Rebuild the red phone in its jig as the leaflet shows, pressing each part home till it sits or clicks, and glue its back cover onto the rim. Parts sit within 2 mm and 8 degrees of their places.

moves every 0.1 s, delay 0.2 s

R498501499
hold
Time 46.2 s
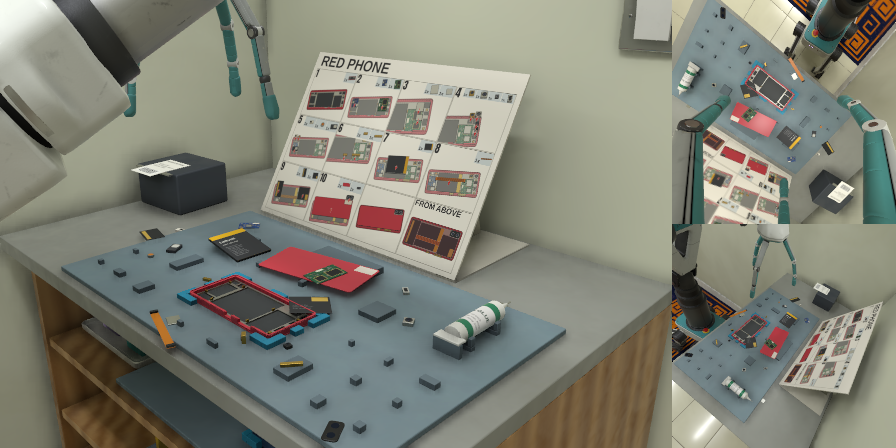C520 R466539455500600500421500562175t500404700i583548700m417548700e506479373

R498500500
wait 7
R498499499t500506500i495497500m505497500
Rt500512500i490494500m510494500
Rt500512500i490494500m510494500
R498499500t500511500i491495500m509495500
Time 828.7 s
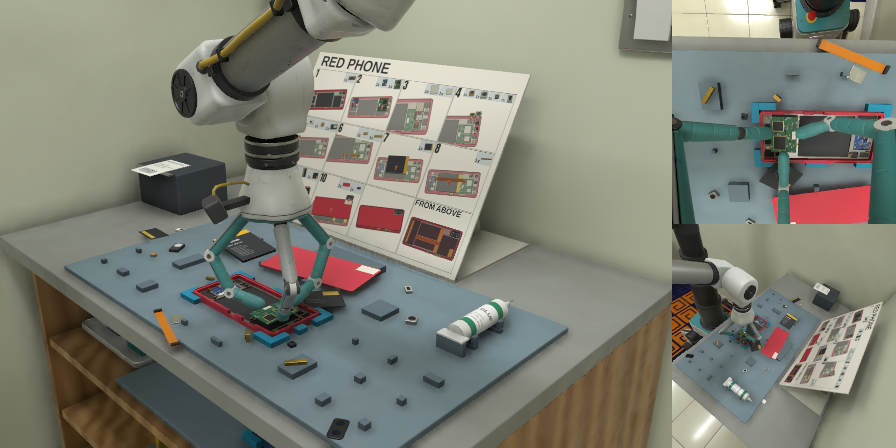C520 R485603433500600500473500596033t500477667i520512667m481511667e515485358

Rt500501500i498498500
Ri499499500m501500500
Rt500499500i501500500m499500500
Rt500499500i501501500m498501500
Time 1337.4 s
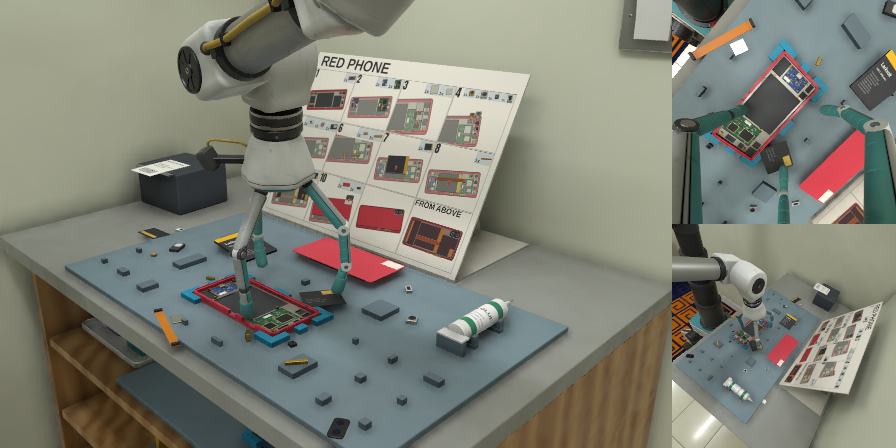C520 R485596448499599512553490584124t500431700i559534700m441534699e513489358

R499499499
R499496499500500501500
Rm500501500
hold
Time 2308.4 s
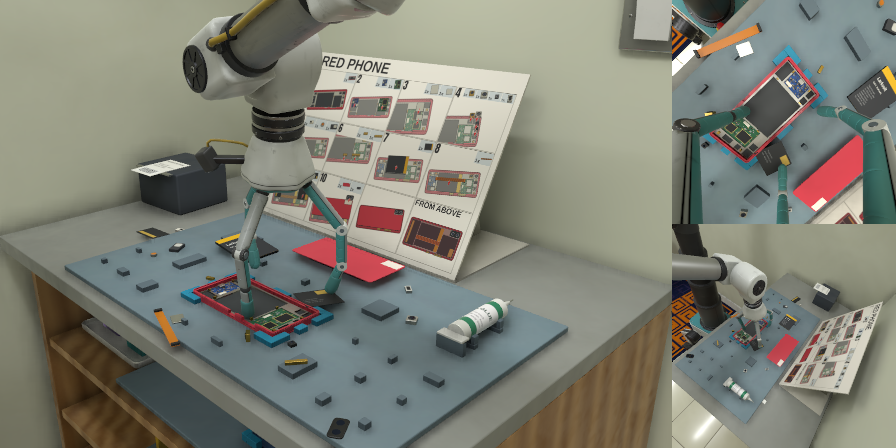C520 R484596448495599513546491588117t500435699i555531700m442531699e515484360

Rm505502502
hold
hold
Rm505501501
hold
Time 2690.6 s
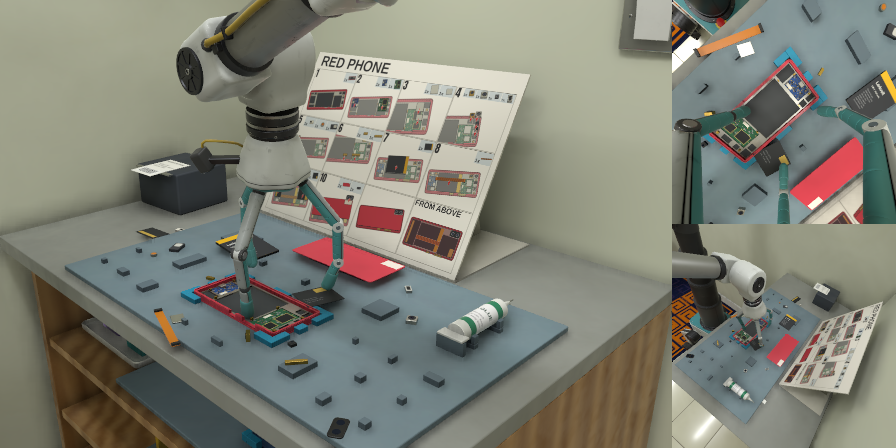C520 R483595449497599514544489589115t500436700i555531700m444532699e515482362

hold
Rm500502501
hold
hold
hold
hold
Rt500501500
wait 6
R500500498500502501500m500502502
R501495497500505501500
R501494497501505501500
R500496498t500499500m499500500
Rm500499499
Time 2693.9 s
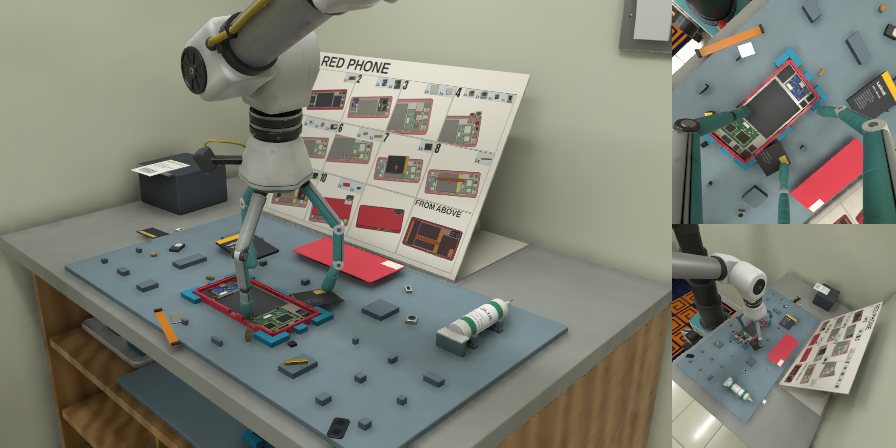C520 R483596448495599513544490589115t500436699i555531700m445532699e516481362

hold
Rm500501501
Rt500501500
hold
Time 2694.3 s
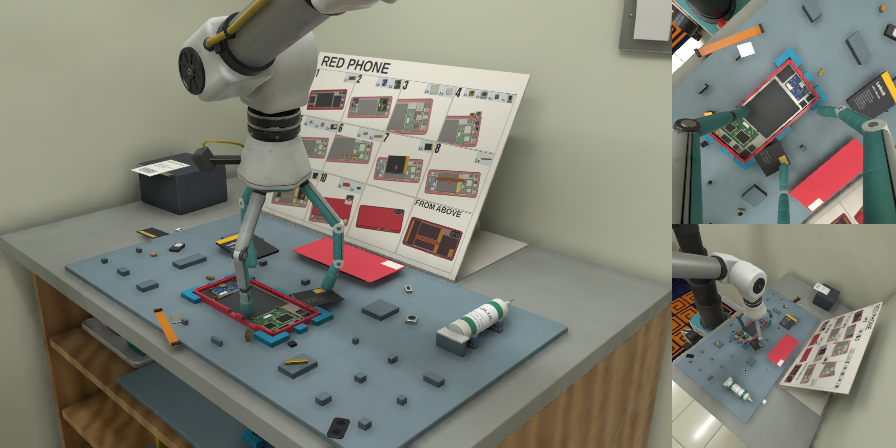C520 R483595449496599514544489589115t500435699i555531700m445531699e515481362

hold
Rt500501501
Rm499501502
Rt500502501
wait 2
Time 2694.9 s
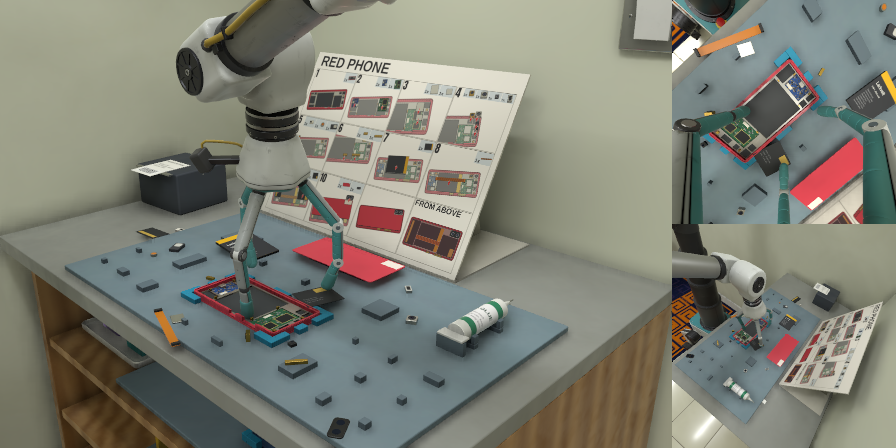C520 R483595449497599514544489589115t500435700i555531700m445532699e515482362

hold
Rm499502501
hold
R500502498500503502500
R501497497500505502500m499502500
R501496497501505501500
R500496498501503501500
R498498498t500499500m499499500
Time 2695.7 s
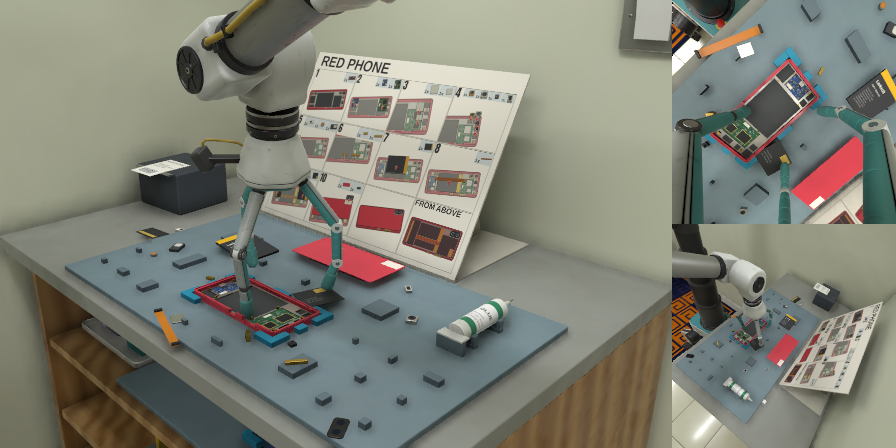C520 R484595448497599514546489588114t500437700i555531700m446533700e516481362

Rm500498500
Rt500499499
hold
R498503499
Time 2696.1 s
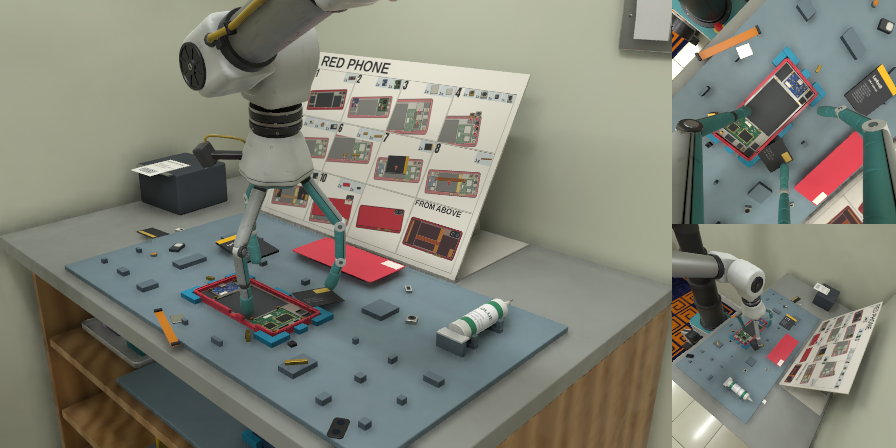C520 R484594448496599515549489587115t500437700i555531700m444533700e516481360

R498507499500500499500
R497510500500498499500
R496509501500495499500
R496507501500494500500
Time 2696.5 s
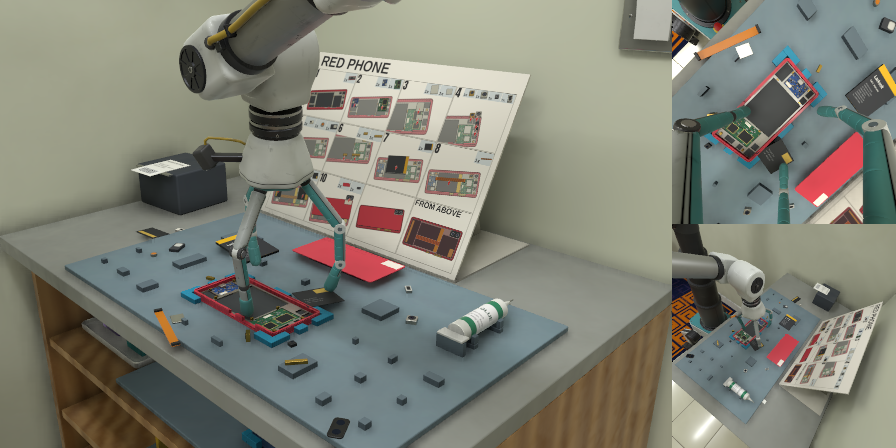C520 R484595448496599515549489587115t500436699i555531700m444532700e516481360

Rm502501500
Rt500500501
hold
Rm502501500
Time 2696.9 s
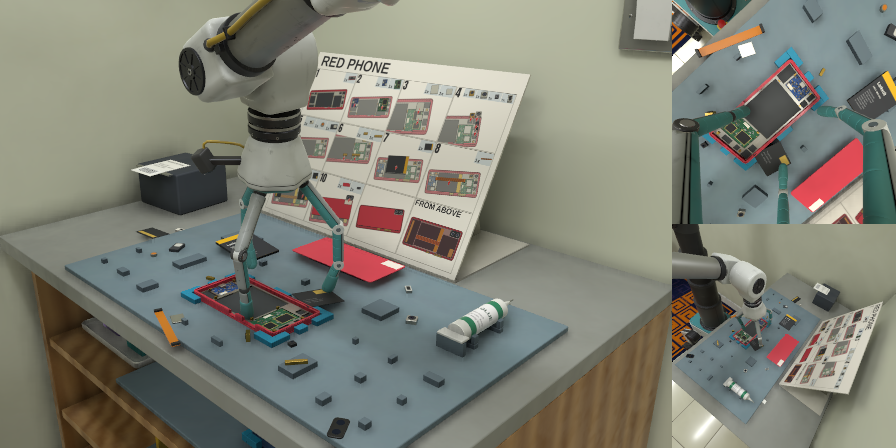C520 R483596448496599514544490589116t500435699i555531700m443531699e515482362

hold
Rt500501501m503501501
Rm503502501
hold
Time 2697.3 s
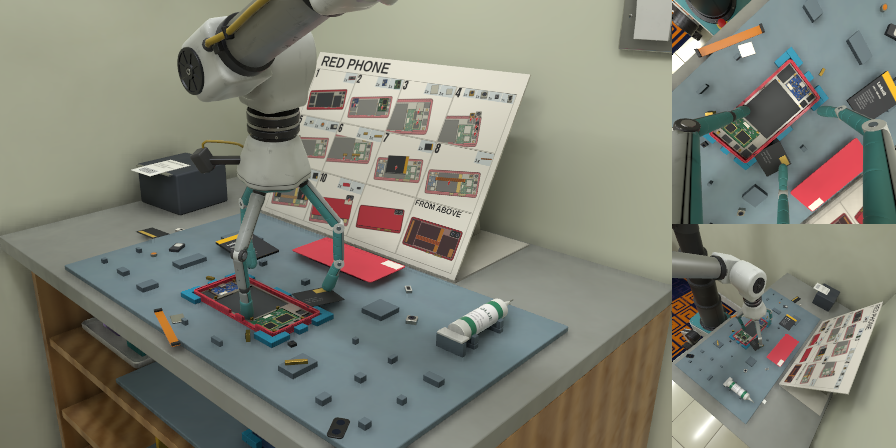C520 R483596448496599514544489589116t500435699i555531700m443531699e515482362

hold
Rm503502502
Rm504502502
hold
Rt500502500
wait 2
Rm504502501
hold
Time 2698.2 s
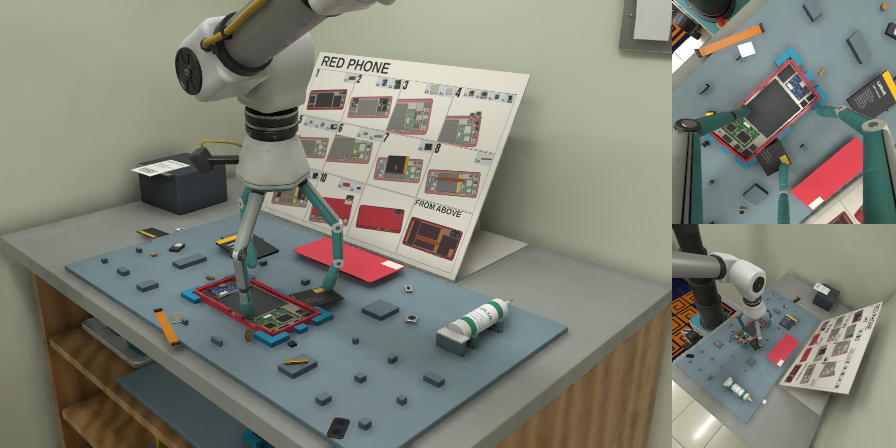C520 R483595448497599514544489589115t500436699i555531700m444532699e515482362

R499504499501501502500
R501499498501504502500
R501496498501505501500m504502501
hold
Rt500499500
Rm498499500
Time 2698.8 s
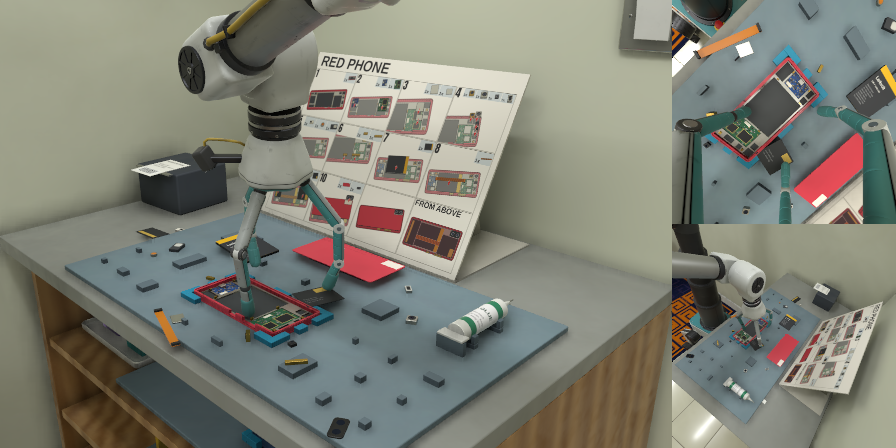C520 R484595448497599514548489587113t500437700i555531700m448534700e515482361

R498499500m497498499
hold
hold
Rm499500500
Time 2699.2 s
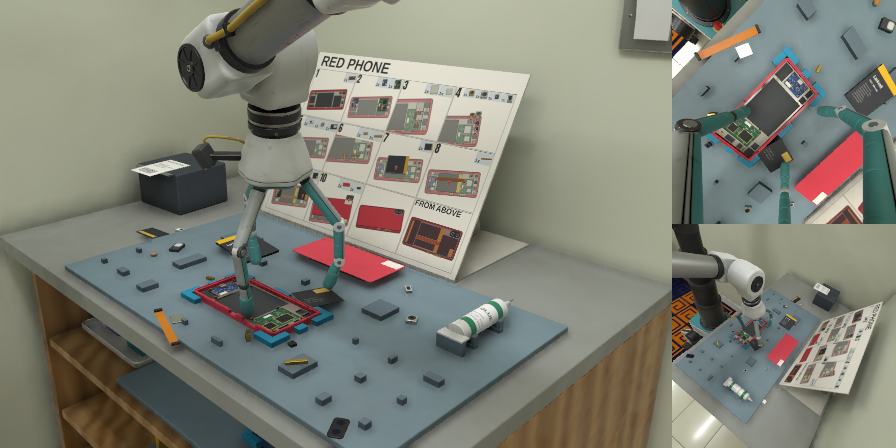C520 R484594448497599515549489587114t500436700i555531700m446532700e516482360

R499503500
R498508500
R497510500500498500500
R496509500500495500500
R496507500500494500500
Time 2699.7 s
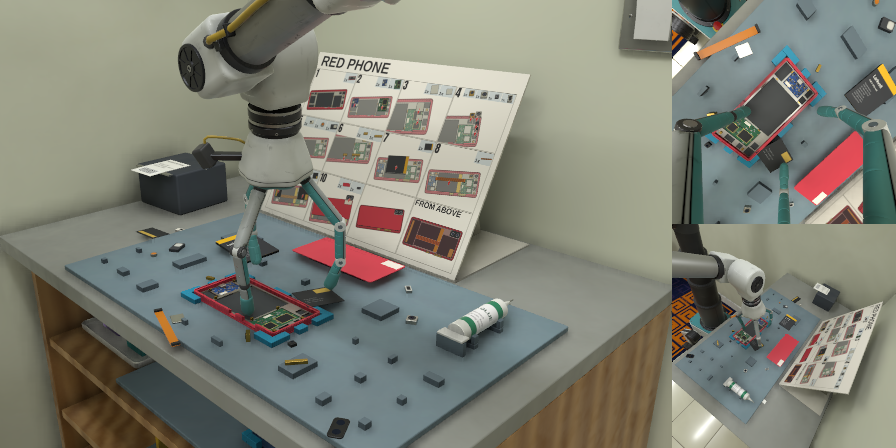C520 R484595448497599515549489587115t500436700i555531700m445532700e516482360

Re500499506
hold
hold
Rt500499500
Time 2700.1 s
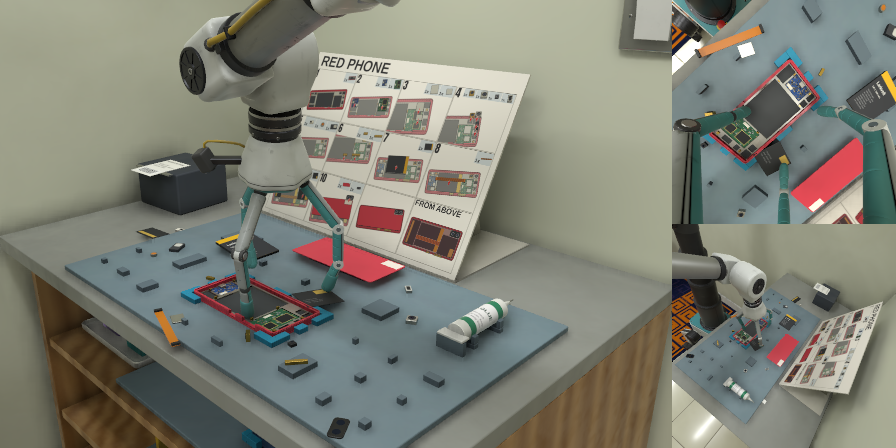C520 R483596448495599514544490589115t500437699i555531700m444532700e515482362

hold
hold
Rt500500501
hold
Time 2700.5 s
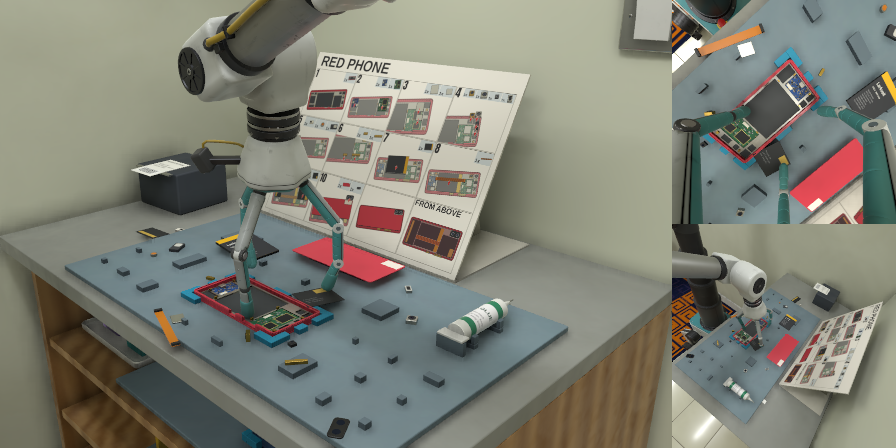C520 R483596449496599514544489589115t500436699i555531700m444532699e516481362

hold
hold
Rm500501501
hold
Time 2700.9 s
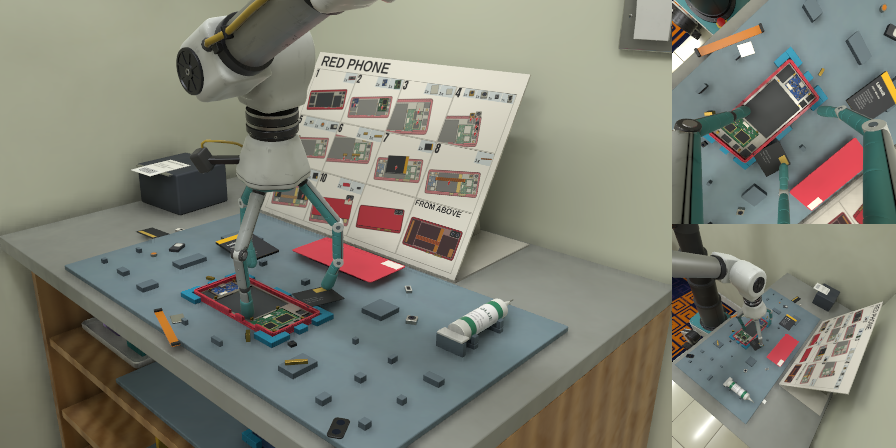C520 R483595449497599514544489589115t500436700i555531700m444532699e516481362

hold
hold
Rm500501502
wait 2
R499505498501501502500
R501499497501504502500m500502501
R501496497501506502500
Rm499501500
R499497498t500500499
R498499499500500500500m499499499
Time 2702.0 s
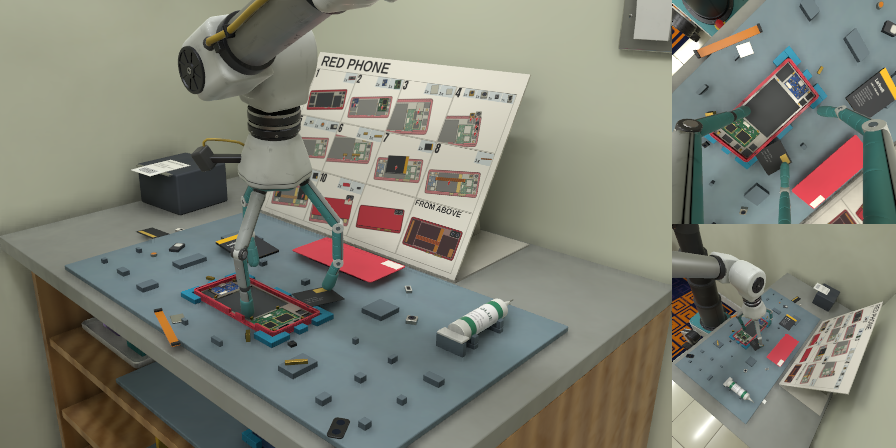C520 R484595448496599514547489588115t500436700i555531700m445533701e516481361

hold
Rm500499499
R498501499
R498505499500500499500
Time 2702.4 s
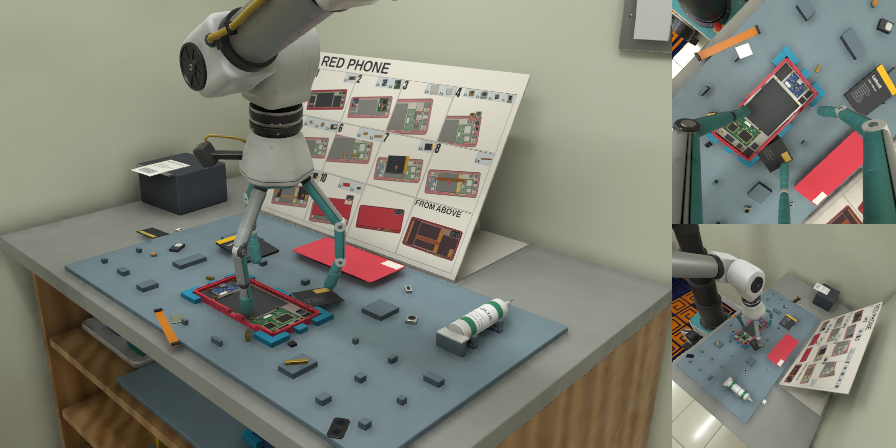C520 R484594448496599515549489587115t500436699i555531700m444533700e516481360

R498509499
R497510500500497499500
R496508502500494500500
hold
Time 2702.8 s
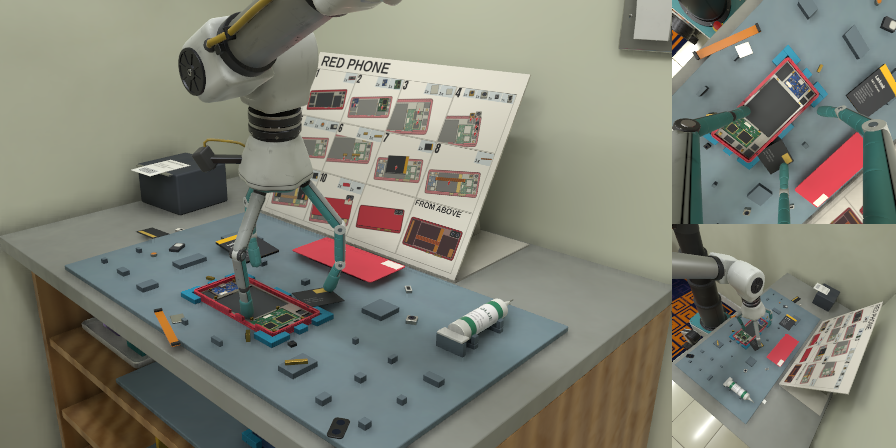C520 R484595448497599515548489587115t500436699i555531700m445532699e516482360

Rt500500501
hold
hold
Rt500501501
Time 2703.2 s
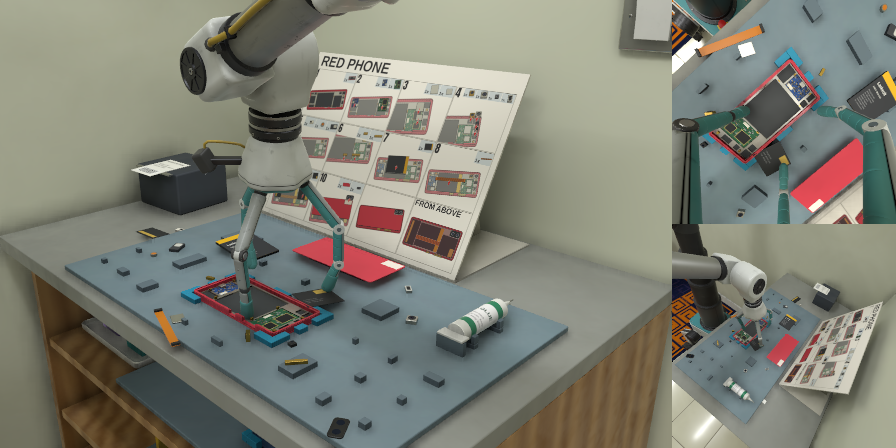C520 R483596448496599513544490589116t500435699i555531700m444532699e515482362

Rt500502501
hold
Rm501501501
hold
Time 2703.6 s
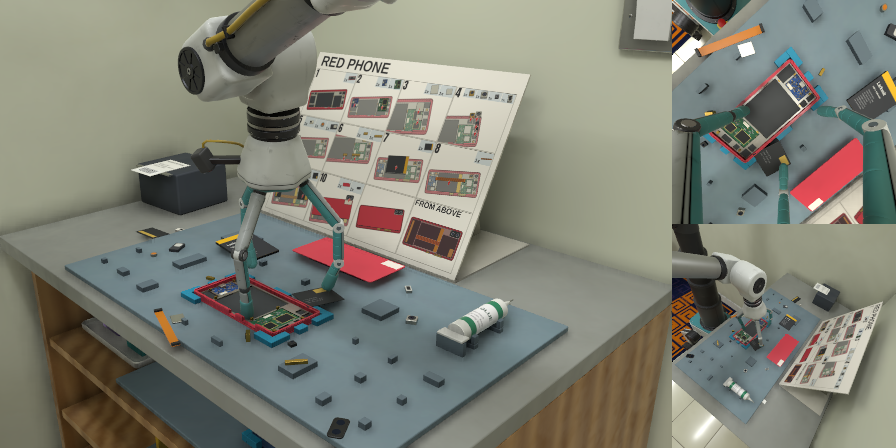C520 R483595448496599514544489589116t500435699i555531700m444531699e515482362

Rt500503501m501501502
hold
hold
Rt500503500
Rt500504500m500502501
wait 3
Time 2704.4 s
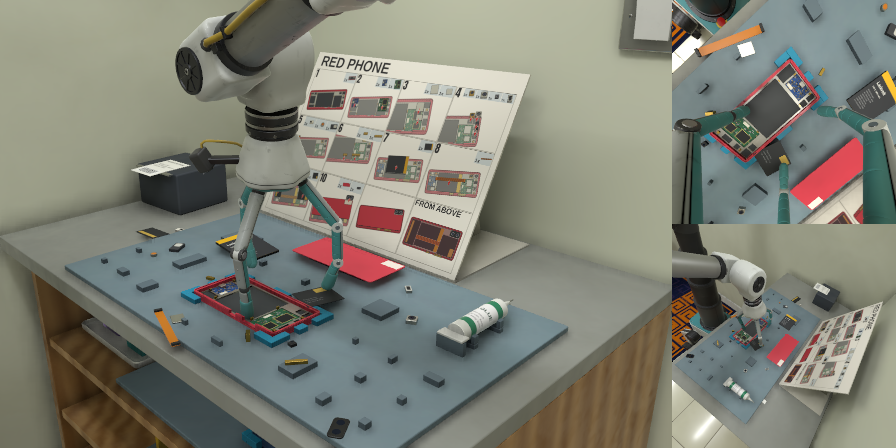C520 R483595448497599514544489589115t500435700i555531700m444532699e515482362

R499506499
R500502498501503502500
R501497498501505502500
R501496498501505501500
R500496498m499499500
Rt500498500
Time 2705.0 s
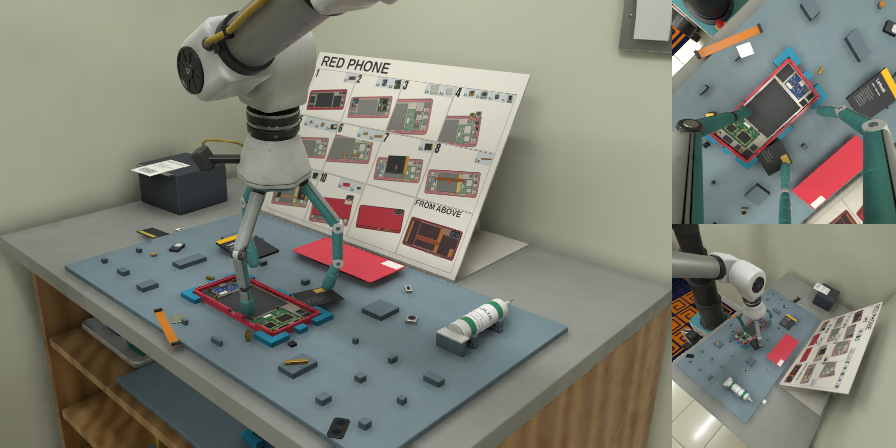C520 R484595448497599514547489588113t500438700i555531700m445534700e516482361

hold
hold
hold
R498505500
R498509500
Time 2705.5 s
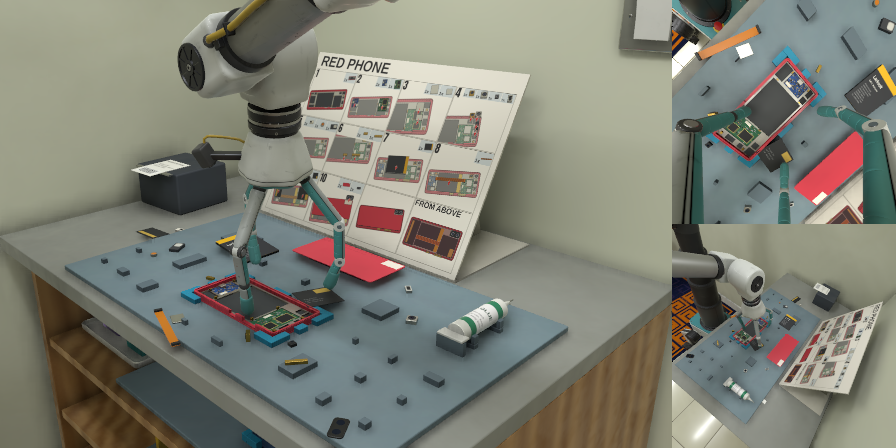C520 R484594448497599515548489587114t500437700i555531700m445533700e516481360

R497511501500497500500
R496508501500494500500
R496507501t500499500
Rt500499500m500500499
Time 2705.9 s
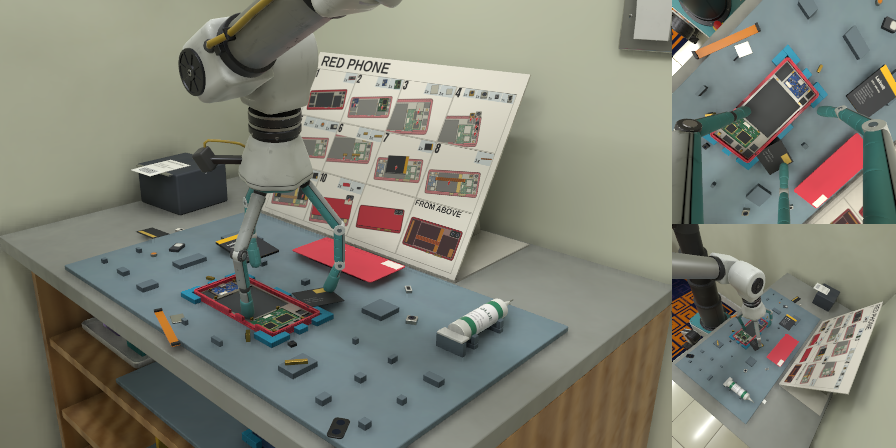C520 R484595448496599514547489587115t500436700i555531700m444532700e515482361

hold
hold
hold
Rm500500501
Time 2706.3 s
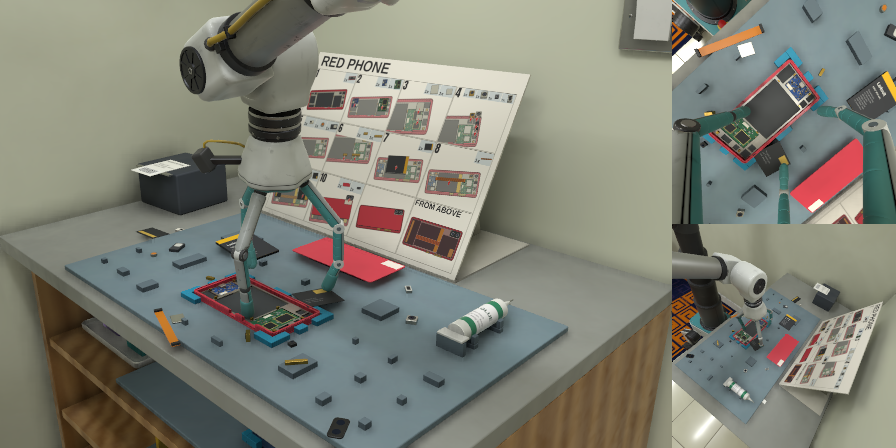C520 R483596449496599513544490589115t500436699i555531700m444532699e515482362

hold
hold
hold
hold
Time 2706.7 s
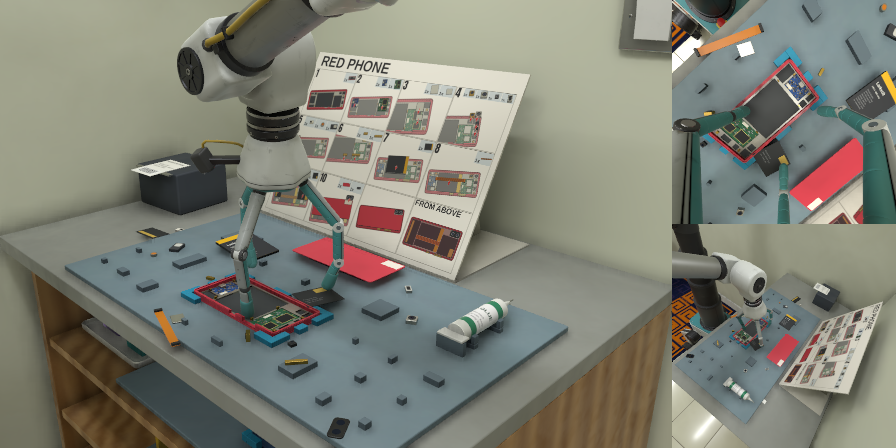C520 R483595449497599514544489589115t500435699i555531700m444532699e515482362

Rt500501501
Rm501501502
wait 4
Rm500501501
R499507498t500502500
R500502497501503502500
R501497497501505502500
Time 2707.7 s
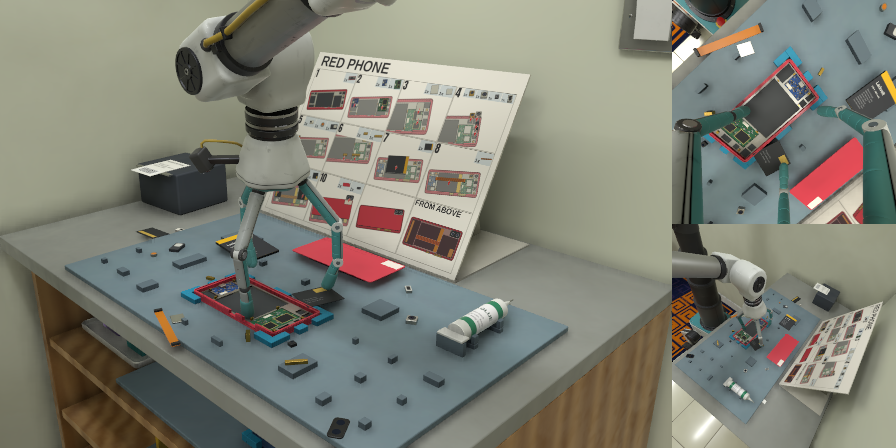C520 R483595449497599514544489589115t500435700i555531700m445532700e515482362

R501496497501505502500e502495496
hold
Rt500499500
Rm500499499
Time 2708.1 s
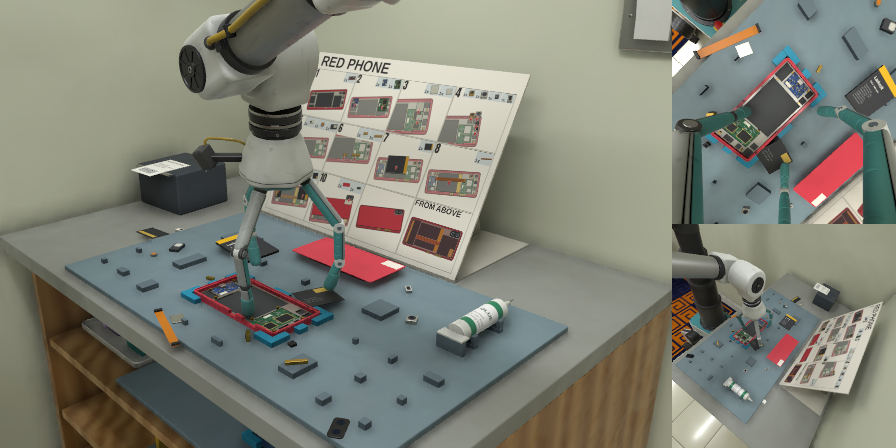C520 R484595448496599515548489587114t500437700i555531700m445533701e516482360

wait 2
R498505499500500499500
R498509500
R497510500500497499500
R496507502500495500500
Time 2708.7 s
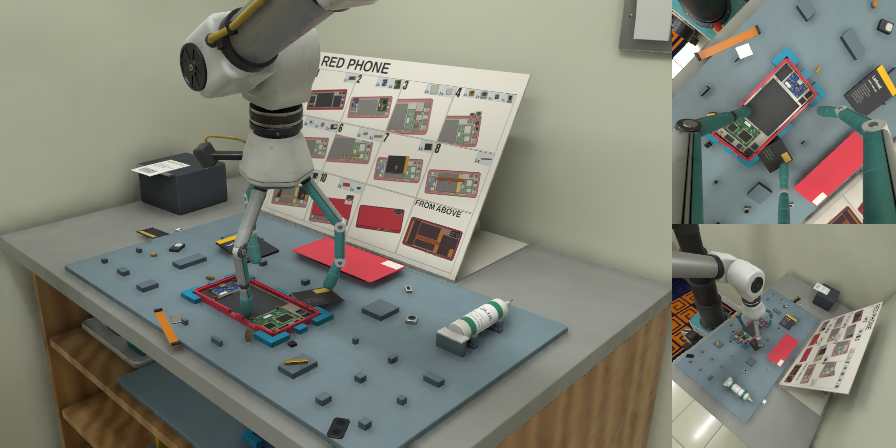C520 R484594448496599515548489587115t500436700i555531700m445532700e516481360

R496507501500494500500
hold
hold
hold
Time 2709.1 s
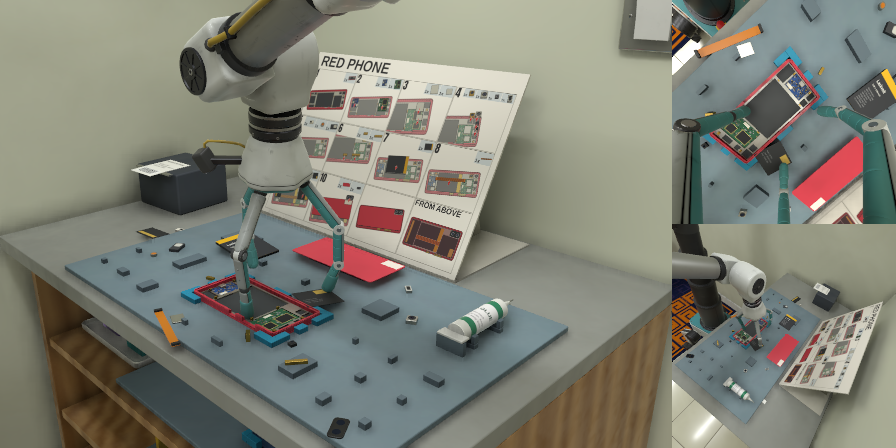C520 R483596448495599514545490589115t500436699i555531700m445532700e516481362

R499506499
Rm501501501
hold
R499507499501500501500m501502501
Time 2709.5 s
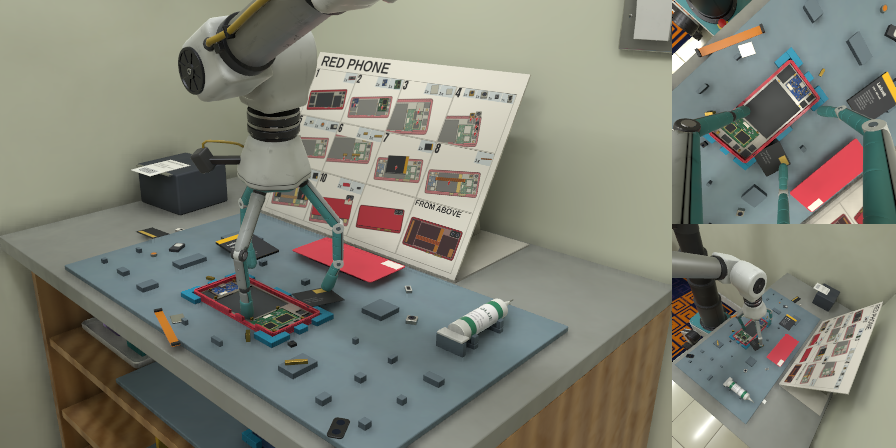C520 R483596449496599514544489589115t500435699i555531700m444531699e516481362

hold
Rt500502500
Rm501503501
Rt500502501
hold
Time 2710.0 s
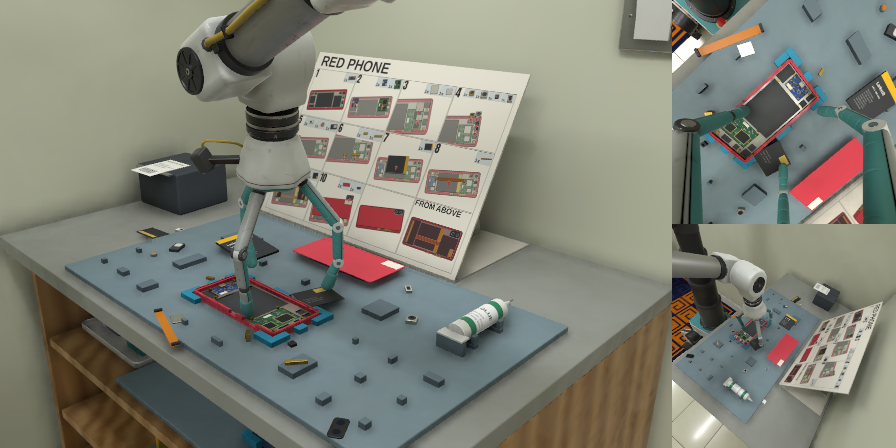C520 R483595449497599514544489589116t500435699i555531700m444531699e516481362

Rt500503501
hold
Rm501503502
R499507499
R499506499m501504502
R500502498501503501500
R501497497501505501500t500503500m501504501
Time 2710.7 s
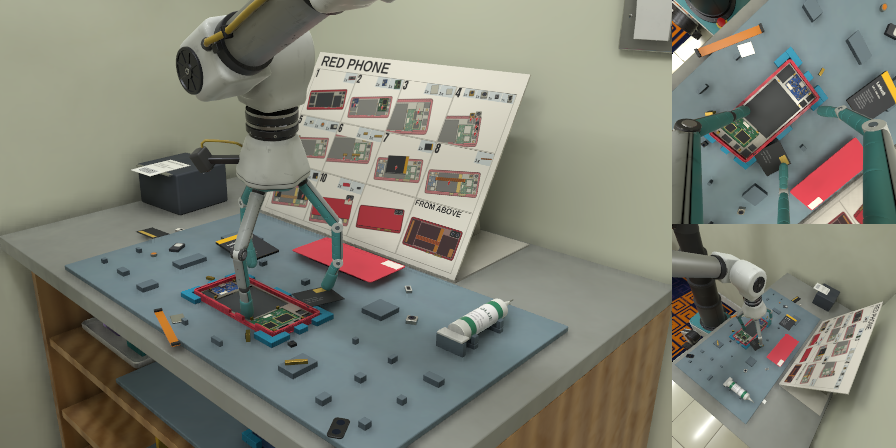C520 R483595448497599514544489589115t500435700i555531700m444531700e516481362

R501496498501505501500
Rt500501500
Rt500498500m499498499
Rm499497499
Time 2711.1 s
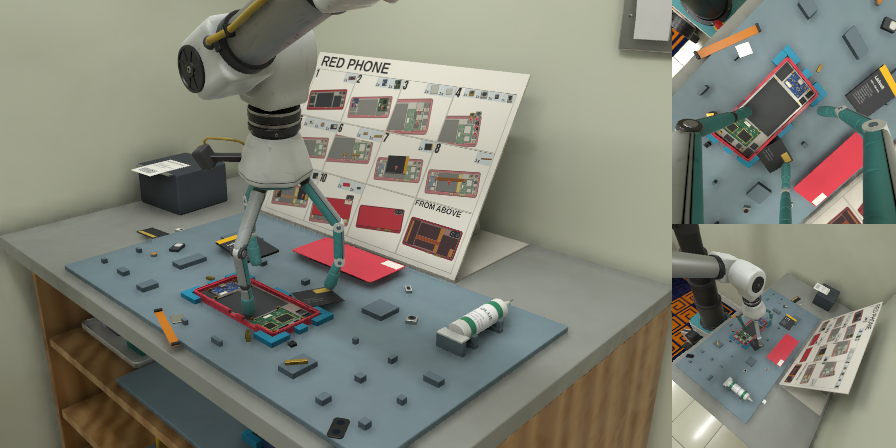C520 R484594448497599514548489587114t500438700i555531700m446535701e516481361

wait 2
R498505499
R498509499
R497510500500497500500
R496508501500494500500
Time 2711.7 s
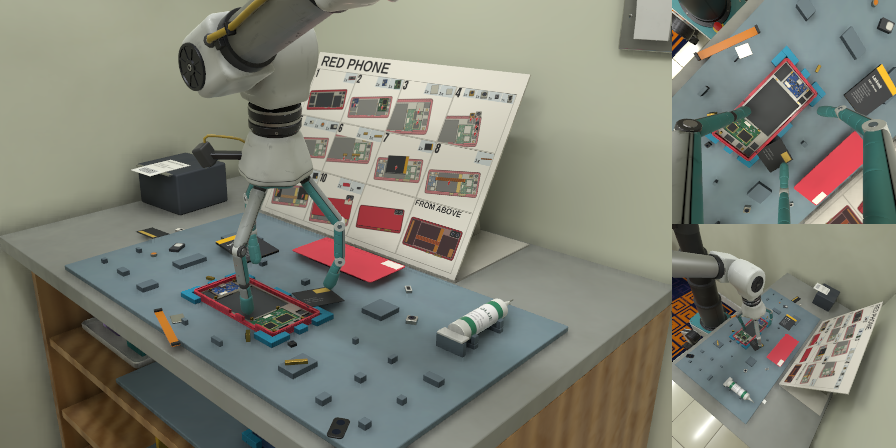C520 R484594448497599515549489587115t500436700i555531700m445532700e516481360

hold
hold
R498506499501499500500
R499506499m501500500
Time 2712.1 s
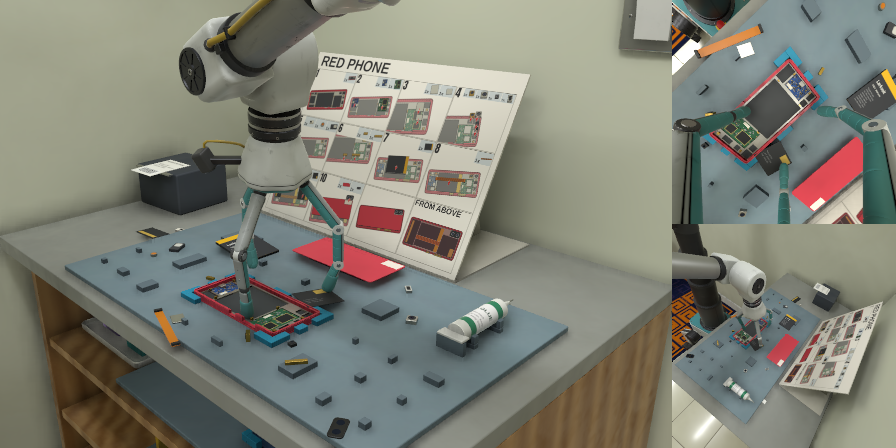C520 R483596448496599514545490589115t500436699i555531700m444532700e516482362

hold
hold
hold
hold
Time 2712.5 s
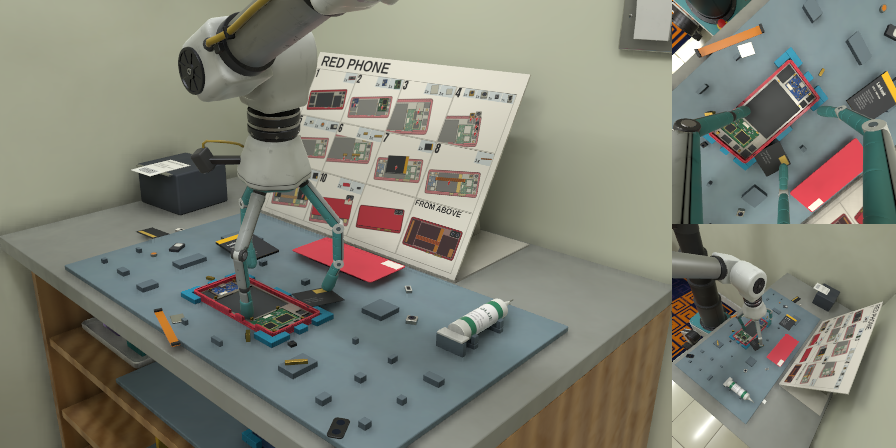C520 R483596449496599514544489589116t500435699i555531700m444532699e516482362

Rm502501501
hold
hold
hold
Rt500502501
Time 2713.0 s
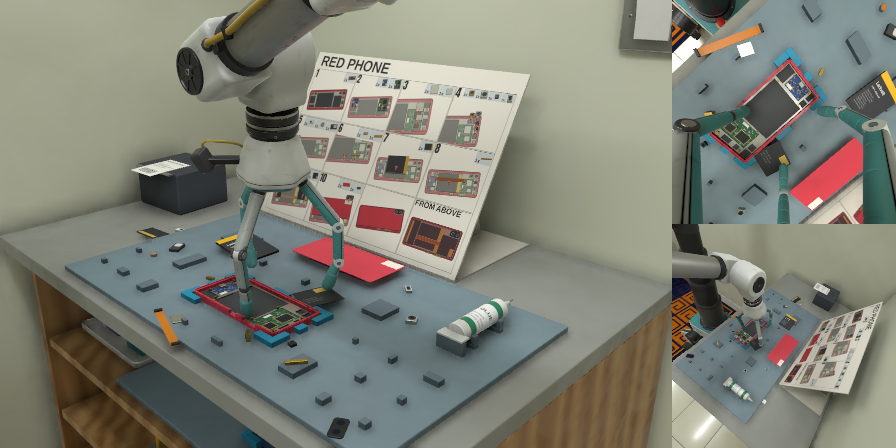C520 R483595449497599514544489589116t500435700i555531700m444532699e515482362

Rm502501502
hold
Rt500502500
hold
R499506498
R500502498501502501500
R501497497501505501500
R501496497m502501501
R500496498501503501500
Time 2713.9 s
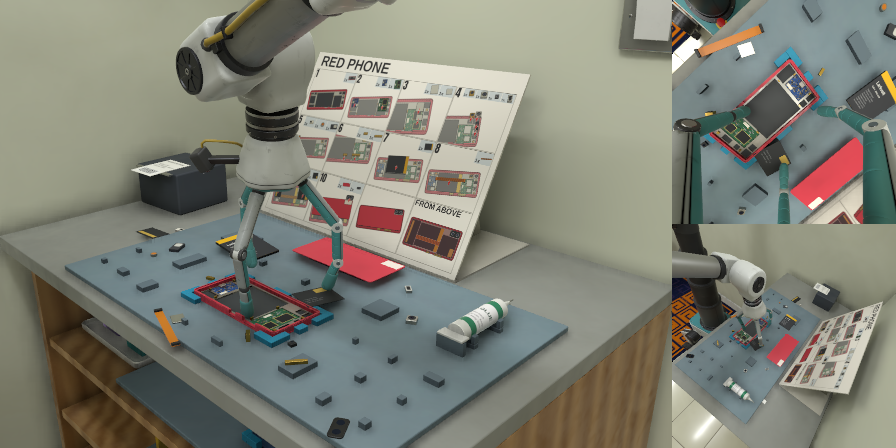C520 R483595448497599514545489589115t500436699i555531700m445532700e516482362

Rt500499500m499499499
Rm498499499
hold
hold
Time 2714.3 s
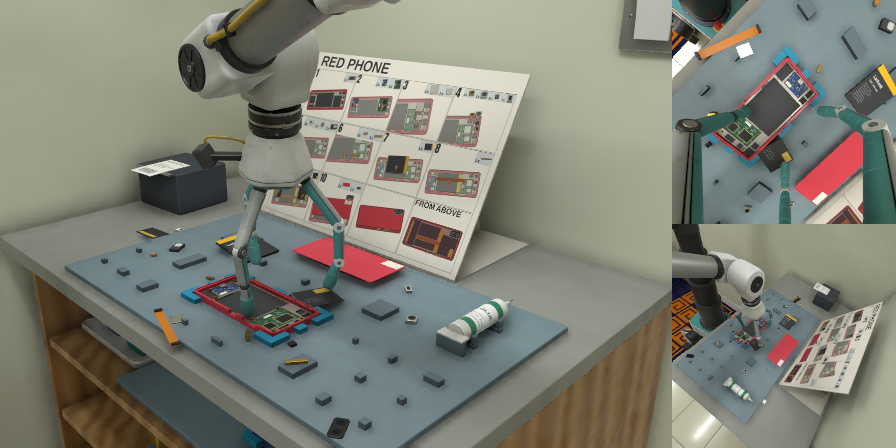C520 R484594448496599515549489587113t500437700i555531700m446533701e516482360

R498505499
R498509499e499501506
R497510500500497500500
R496508502500494500500
hold
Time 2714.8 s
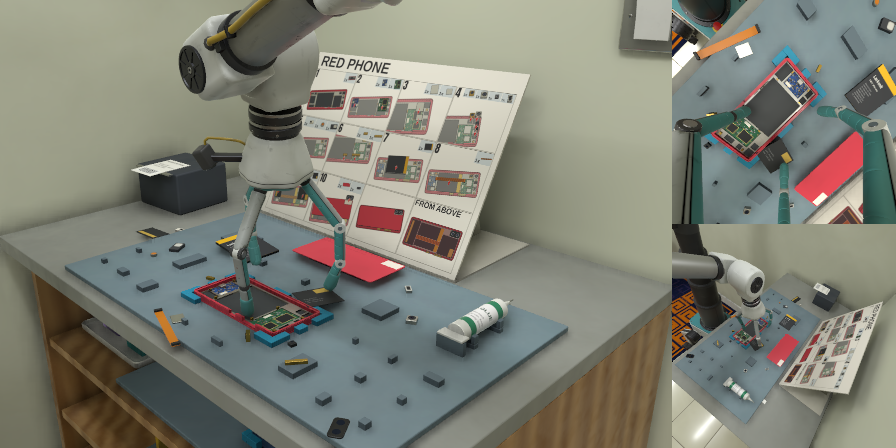C520 R484595448496599515549489587115t500436700i555531700m445532700e516482360

hold
hold
hold
hold
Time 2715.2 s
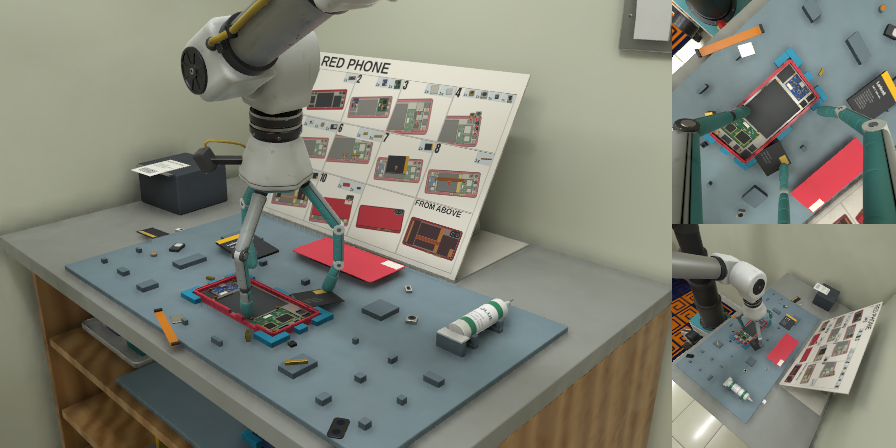C520 R483596448495599514544490589116t500435699i555531700m444532699e516481362

hold
hold
hold
Rt500502501
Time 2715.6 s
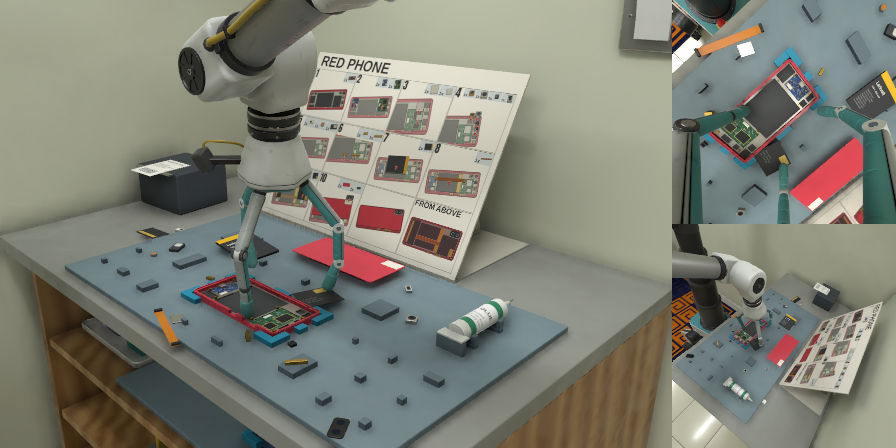C520 R483595449496599514544489589116t500435699i555531700m444532699e516481362

Rm501501501
hold
Rt500503500
hold
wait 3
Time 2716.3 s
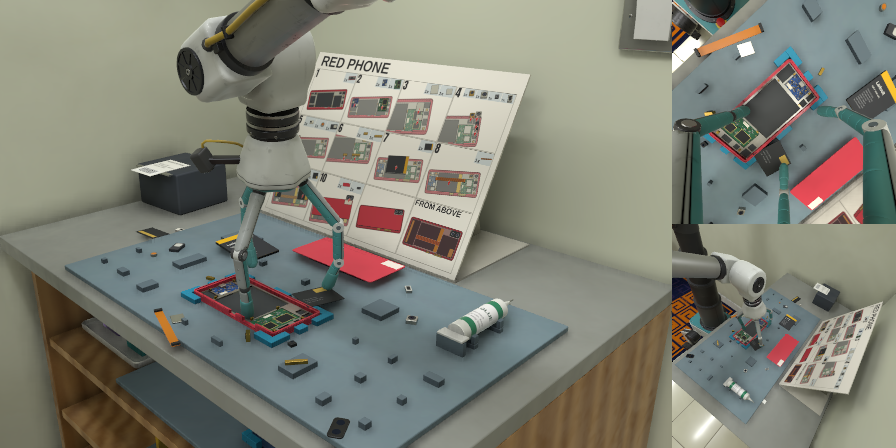C520 R483595448497599514544489589115t500435699i555531700m444532699e516481362

Rt500503501
R498506499
R500501498500502501500
R501496497500505501500
R501495497501505501500m500500501
Rt500500499m499500501
Rt500498499m500499500
R498500500
